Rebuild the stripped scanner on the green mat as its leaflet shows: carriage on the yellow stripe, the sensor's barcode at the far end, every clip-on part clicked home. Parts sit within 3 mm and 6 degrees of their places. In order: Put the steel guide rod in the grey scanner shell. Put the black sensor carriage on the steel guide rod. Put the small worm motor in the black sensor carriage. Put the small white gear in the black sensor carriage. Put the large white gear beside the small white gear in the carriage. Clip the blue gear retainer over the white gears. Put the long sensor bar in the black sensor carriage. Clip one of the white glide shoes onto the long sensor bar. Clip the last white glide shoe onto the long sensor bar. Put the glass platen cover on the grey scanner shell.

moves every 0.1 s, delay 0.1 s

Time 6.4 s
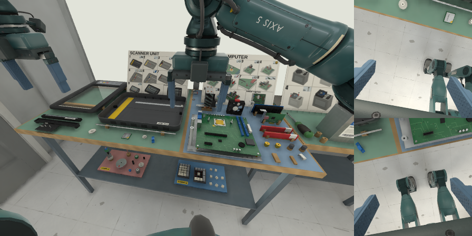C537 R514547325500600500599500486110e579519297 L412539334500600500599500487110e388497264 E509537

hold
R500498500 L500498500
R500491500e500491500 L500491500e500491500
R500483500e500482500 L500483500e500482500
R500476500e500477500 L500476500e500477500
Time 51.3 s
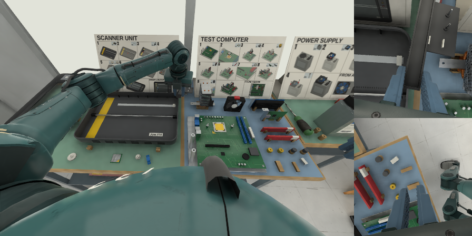C550 R614581289500600500483500401013e638535218 L506603373503598521598501483024e439559324 E514550

L504500491
L501500489
L500500489
L502500490500499500500
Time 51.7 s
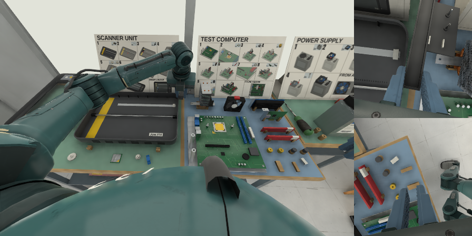C550 R614581289500600500483500401013e638535218 L508603370502598521599501487024e440560324 E514550

L506500492500497500500
L508500493500496500500
L507500494500496500500
L506500495500497500500
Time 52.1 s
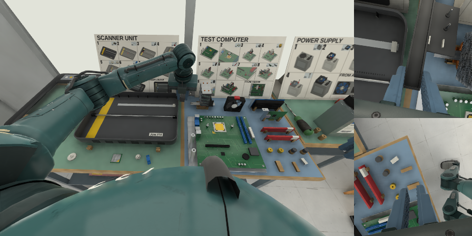C550 R614581289500600500483500401013e638535218 L510603366501598521600501491024e441561323 E514550

L506500496500497500500
L504500498
hold
L500500500
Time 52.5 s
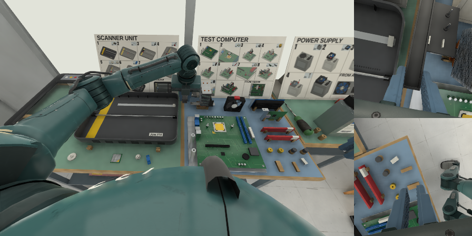C550 R614581289500600500483500401013e638535218 L512603364500598521600501495024e443561323 E514550

hold
L500499500
L498493502500501500500
L496487501
L494484491502501500500
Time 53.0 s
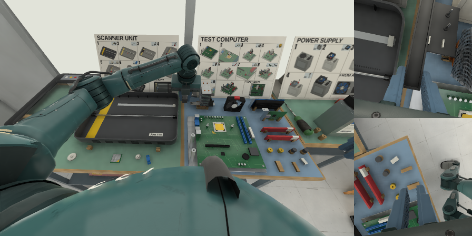C550 R614581289500600500483500401013e638535218 L512602364500598521600501494024e443561324 E514550

L492486477503501500500
L491491463505501500500e479501497
L489495454506500500500
L486497450506500500500
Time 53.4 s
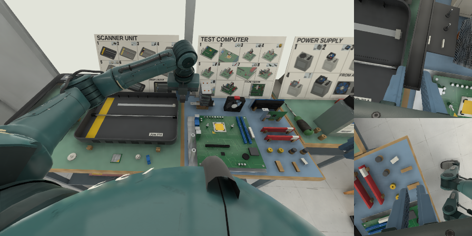C550 R614581289500600500483500401013e638535218 L509597356501597526600501493024e437560323 E514550

L481498452506500500500e476495496
L469501461506499500500e467491493
L457503473505499500500
L449506486503499500500
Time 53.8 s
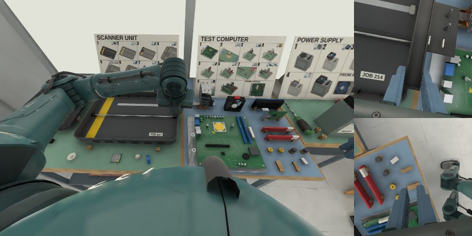C550 R614581289500600500483500401013e638535218 L498596335502593536600501493024e420559319 E514550

L446507495503499500500
L445507499503499501500
L445506499503499501500
L445507499504499500500
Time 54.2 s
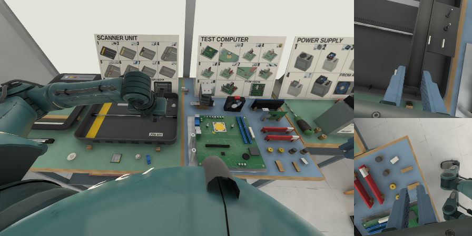C550 R614581289500600500483500401013e638535218 L479598333502592540600501494024e403557309 E514550

L445507499504499500500
L445506499504499500500
L446506499503500500500
L446506499503500500500
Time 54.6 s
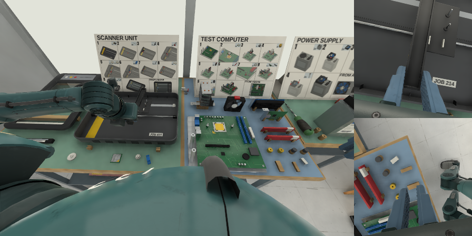C550 R614581289500600500483500401013e638535218 L455601332501589545600501496024e382549287 E514550

L445506499504499500500
L444506500504499500500
L445506499504499500500
L445507499504499500500e499469459
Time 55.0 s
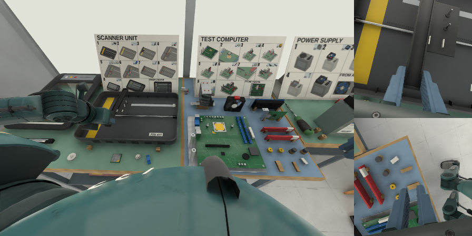C550 R614581289500600500483500401013e638535218 L432604332501587549600501496024e373533264 E514550

L447510499504499500500e501477466
L459519500
L473527499
L486526499
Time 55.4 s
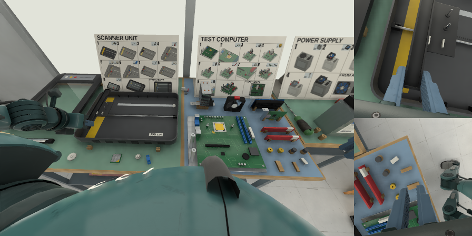C550 R614581289500600500483500401013e638535219 L410611331501585553600501497024e373523251 E514550

L496518500501499500500
L500509500
hold
hold
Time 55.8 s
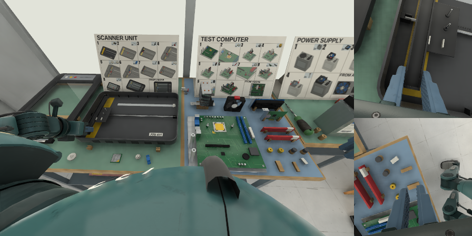C550 R614581289500600500483500401013e638535218 L408617331500584554600501498024e372525253 E514550

L501500500500501500500
hold
hold
L501502501
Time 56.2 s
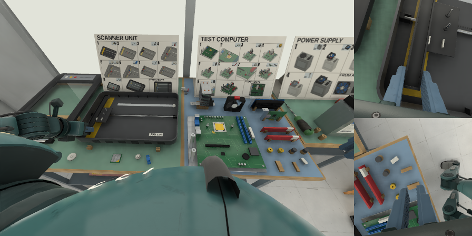C550 R614581289500600500483500401013e638535218 L408617331501584554600501497024e372525253 E514550

L502504501
L502506501
L502507501
L501507500
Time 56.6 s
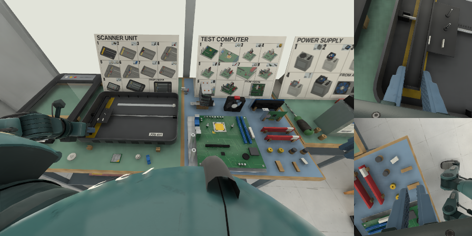C550 R614581289500600500483500401013e638535218 L409619332501584554600501497024e372526254 E514550

L501507500
hold
L500502500
hold
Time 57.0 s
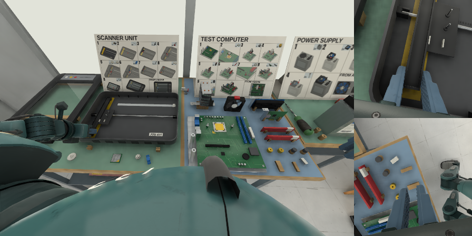C550 R614581289500600500483500401013e638535218 L409621332501584554600501497024e372528256 E514550

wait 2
L499500499500499500514
L499500499500499500507
L499500500500500500500
hold
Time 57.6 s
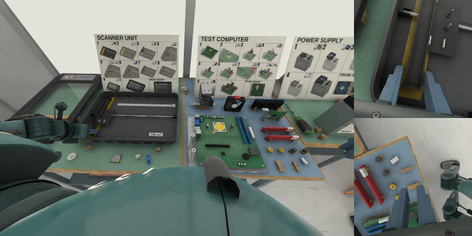C550 R614581289500600500483500401013e638535218 L409622331501584554600501497031e372528256 E514550

hold
hold
L500490500
L501478501
L506465504
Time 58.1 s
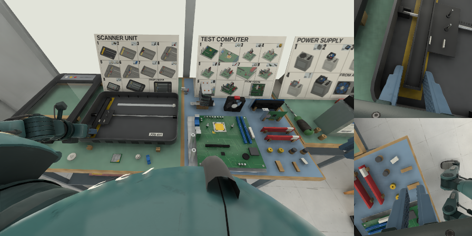C550 R614581289500600500483500401013e638535218 L409619331501584554600501497031e372526253 E514550

L514461508
L528470515499501499500
L540484523499502499503
L547492527499502500500
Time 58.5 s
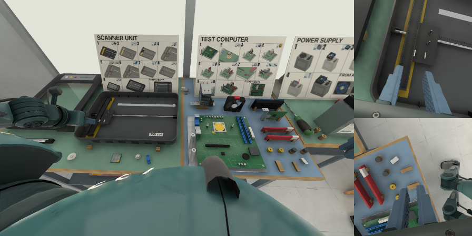C550 R614581289500600500483500401013e638535219 L415606335501585553600501497031e372524254 E514550

L548494527499501500500
L549495527499501500500
L548495528499502500500
L548495528
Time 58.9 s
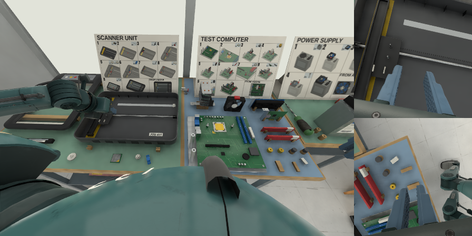C550 R614581289500600500483500401013e638535218 L434603346502586552600500495034e375539273 E514550

L548494527499501500500e529528549
L548494527499502500500e533522547
L549494527e538519545
L548495527499502500500e540515541
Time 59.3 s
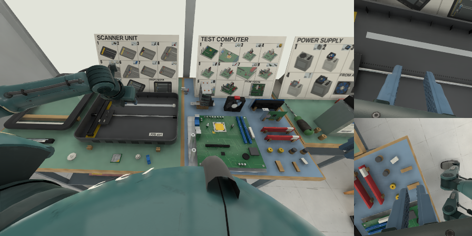C550 R614581289500600500483500401013e638535218 L457600360504586550600501492034e391554299 E514550

L547495527
L547494527499501500500
L549494527499502500500
L549494527
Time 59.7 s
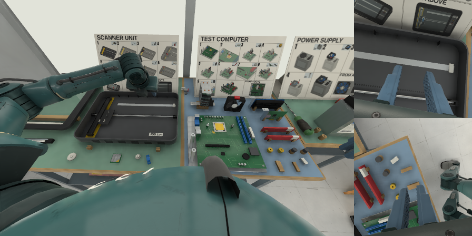C550 R614581289500600500483500401013e638535218 L475598370504587549600501490034e405557310 E514550

L548494527500502499500
L548494527500502499500
L547495528
L545501528499501500500
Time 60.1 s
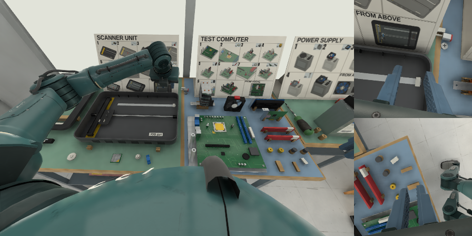C550 R614581289501600500483500401013e638535218 L495596381506588547599500488034e425558321 E514550

L540507529499501500500e550494509
L530516527e541497504
L520522524501501499500
L511528521
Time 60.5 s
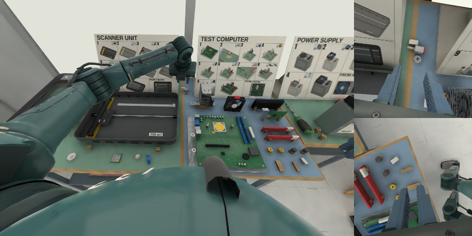C550 R614581289500600500483500401013e638535218 L513599394506589546599501486034e449556325 E514550

L506531520
L503529516
L501523513
L499514507
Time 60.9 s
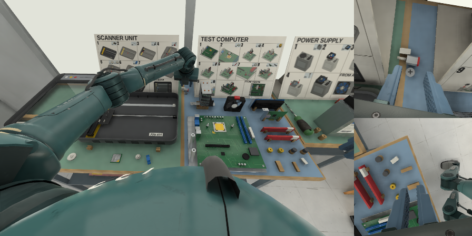C550 R614581289500600500483500401013e638535218 L516610400507589546599500486034e457559324 E514550

hold
hold
hold
L501507504500499500500
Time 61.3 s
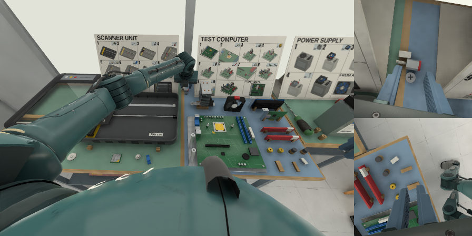C550 R614581289500600500483500401013e638535218 L516613402507588546599500485034e458560323 E514550

L502513507500498500500
L503517508
L501515508
L501511506
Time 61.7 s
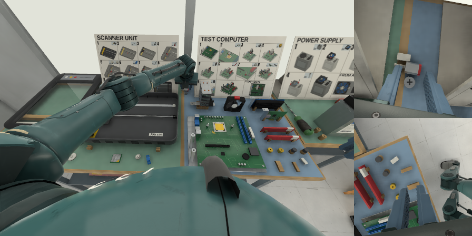C550 R614581289500600500483500401013e638535218 L516618404506588546599500487034e464561322 E514550

L500507504
L501503502
L500501501
hold
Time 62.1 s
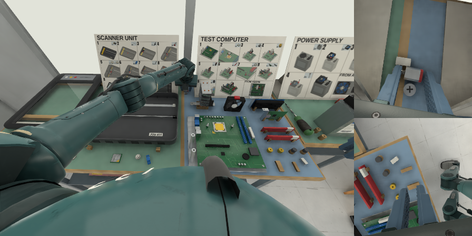C550 R614581289500600500483500401013e638535218 L516621406506588546599500487034e468561321 E514550

L500500500500500500466
hold
hold
hold
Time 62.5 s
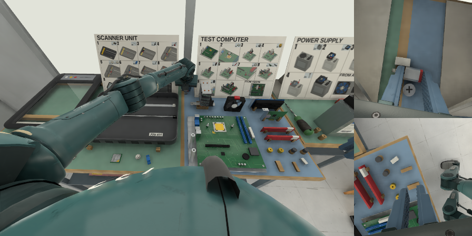C550 R614581289500600500483500401013e638535218 L517621406506588546599500487026e469561321 E514550

hold
hold
L500494497
L499486493
L498477489
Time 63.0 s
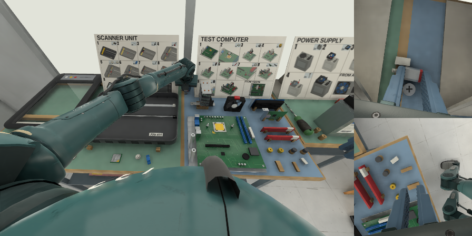C550 R614581289500600500483500401013e638535218 L517619405506588547599500487025e465561322 E514550

L497471485
L496463480e467489507
L493458476
L484460473499504500500
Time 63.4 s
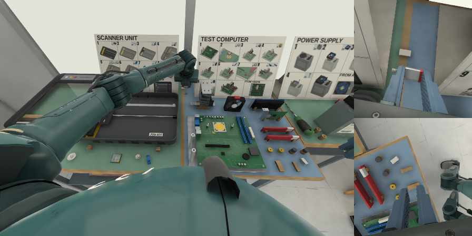C550 R614581289500600500483500401013e638535218 L516608400506588547599500487025e455559324 E514550

L475467472499509500500
L463481474500515500500
L457493476500520500500
L453501477499522500500
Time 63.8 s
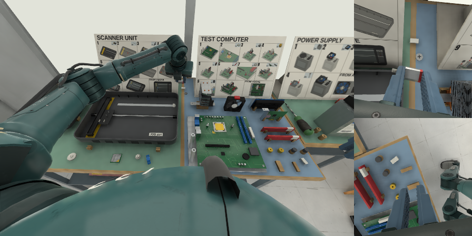C550 R614581289500600500483500401013e638535218 L506595388512588546597500476025e435556324 E514550

L452503478499521500500
L452504479500521500500e445496474
L452504478500521500500e448493471
L453505478499521500500e454493469
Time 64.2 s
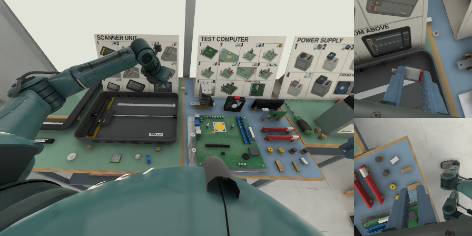C550 R614581289500600500483500401013e638535218 L486596379525588540585500447025e410556314 E514550

L452504478500521500500e457491466
L451504478500521500500
L451504478500520500500
L453504479500520500500
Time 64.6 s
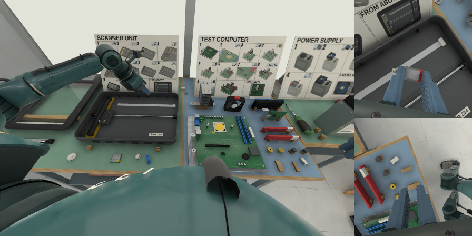C550 R614581289500600500483500401013e638535218 L466598369536588531565500424025e392553300 E514550

L452503478500521500500
L451504478500521500500
L452504478500520500500
L451504477500521501500
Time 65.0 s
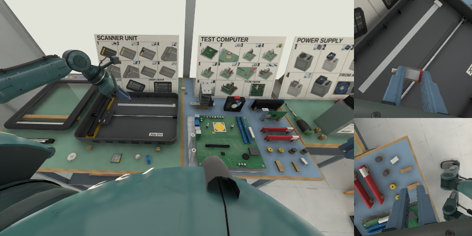C550 R614581289500600500483500401013e638535218 L446599360543588519541500409025e381547286 E514550

L451505477500521501500
L452508478500522500500
L456514480500522500500
L467523485501515501500
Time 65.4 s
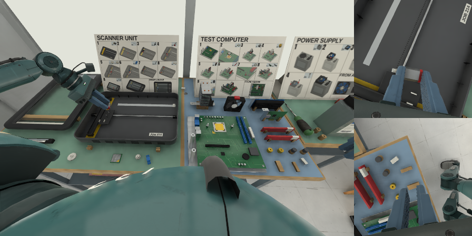C550 R614581289500600500483500401013e638535218 L425602350547588505512500401025e376542277 E514550

L479530491501507501500
L490527496
L497518499
L500509500500500500500
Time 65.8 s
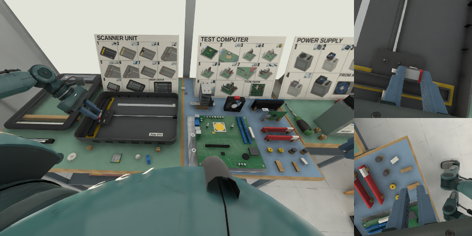C550 R614581289500600500483500401013e638535218 L415612346547588499498500400025e376542275 E514550

hold
hold
hold
L501502499
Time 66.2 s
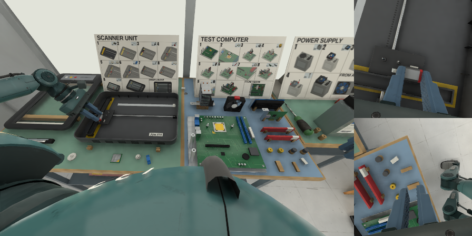C550 R614581289500600500483500401013e638535218 L415615346547588499497500400025e376542276 E514550

L501504499
L500506499499500501500
L500506500
L500507500
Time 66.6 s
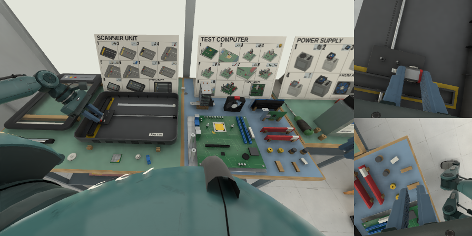C550 R614581289500600500483500401013e638535218 L416616345546589498497500400025e376543276 E514550

L500507500
L501507500
L501506500
L501505500
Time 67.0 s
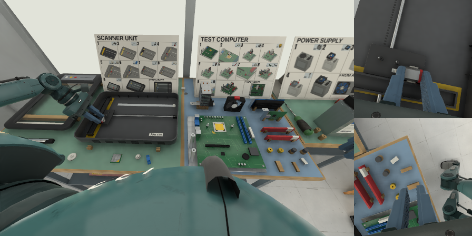C550 R614581289500600500483500401013e638535219 L416619346546589499498500400025e376544277 E514550

hold
hold
L501501500500500500500
L500498501
L500497501
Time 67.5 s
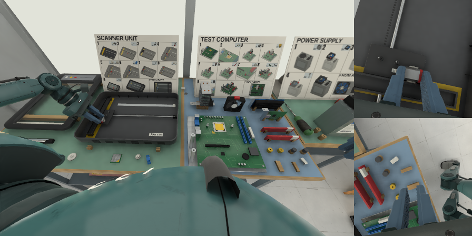C550 R614581289500600500483500401013e638535218 L416618345546589499498500400025e376544277 E514550

hold
hold
hold
hold
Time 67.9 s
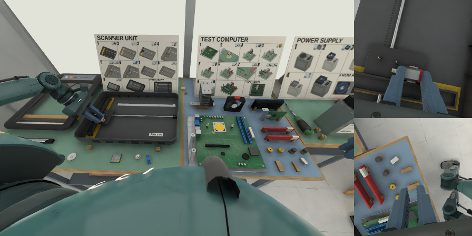C550 R614581289500600500483500401013e638535218 L416618345546589498497499400025e376544277 E514550

hold
hold
hold
hold
L500501500
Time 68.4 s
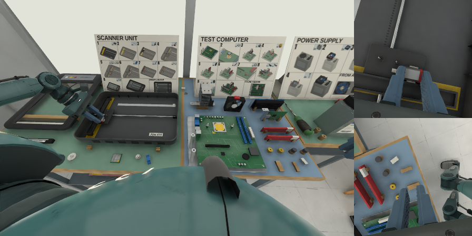C550 R614581289500600500483500401013e638535218 L416618345546589498497499400025e376544277 E514550

L500503500501500500515
L500502500500500500507
L500501500500500500500
hold
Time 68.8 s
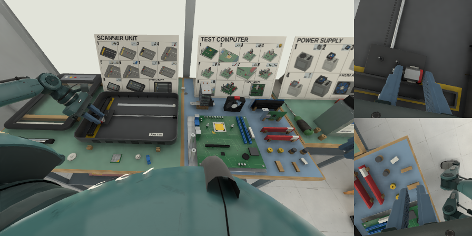C550 R614581289500600500483500401013e638535218 L416618345546589498497500400032e376544277 E514550

hold
hold
L500490500
L502480499
L512475491500499503500
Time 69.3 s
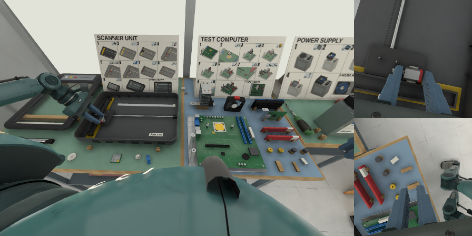C550 R614581289500600500483500401013e638535218 L416617345546589499497500400032e376543276 E514550

L524477481500498507500
L533485472500497510500
L539494468499496511485
L540500466499496511500
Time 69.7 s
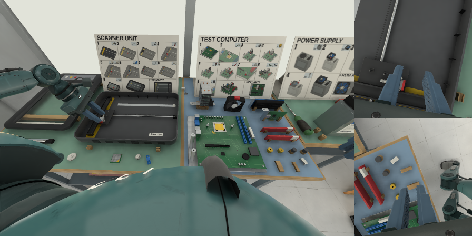C550 R614581289500600500483500401013e638535218 L424608339538592500500500400032e374538271 E514550

L541501466499496511500
L542501465499496511500
L541500465499496511500
L541500465498496511500
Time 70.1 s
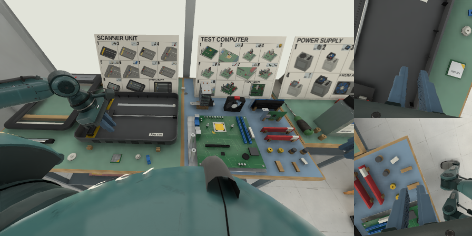C550 R614581289500600500483500401013e638535219 L441608325522597502506500400017e375539273 E514550

L541501465498495511500e520529538
L538503467498495511500
L534506470498496511500
L525512478498497508500
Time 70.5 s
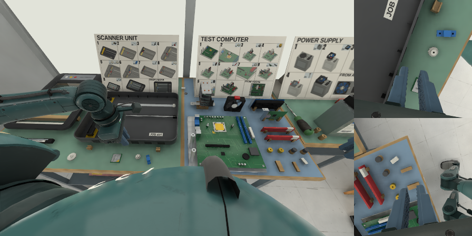C550 R614581289500600500483500401013e638535218 L458608310506600501512500401017e383551288 E514550

L514515488
L506511495
hold
hold
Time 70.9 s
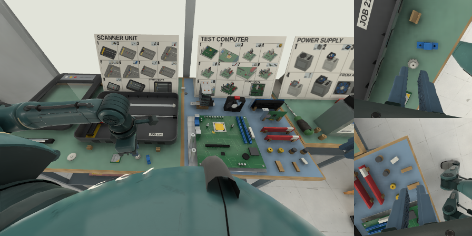C550 R614581289500600500483500401013e638535218 L466613304499600500515500401017e391560296 E514550

hold
L500507500
L500515500501500499500
L500520499
